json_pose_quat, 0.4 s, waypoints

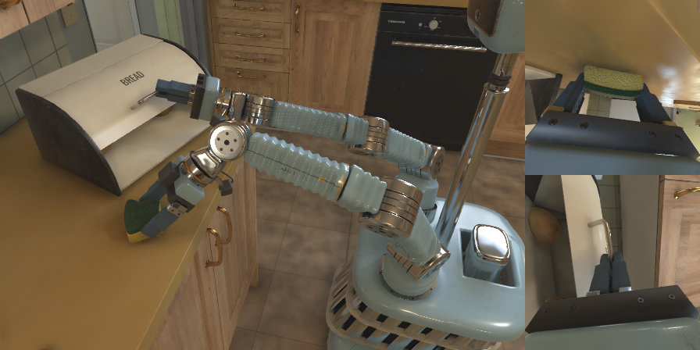R 689 247 1067, 90 34 28, -33 9 94, 8. L 604 498 934, 65 41 -65, -54 84 0, 76. Camera 210 996 1505, 24 -74 -62, -95 -30 -1
{"right": {"position": [0.689, 0.247, 1.067], "rotation": [0.520, 0.290, 0.524, 0.609], "gripper": 0.008}, "left": {"position": [0.604, 0.498, 0.934], "rotation": [0.404, -0.254, 0.871, 0.116], "gripper": 0.076}}

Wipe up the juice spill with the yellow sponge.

{"right": {"position": [0.688, 0.247, 1.067], "rotation": [0.519, 0.290, 0.525, 0.609], "gripper": 0.000}, "left": {"position": [0.582, 0.550, 0.945], "rotation": [0.401, -0.255, 0.872, 0.116], "gripper": 0.075}}
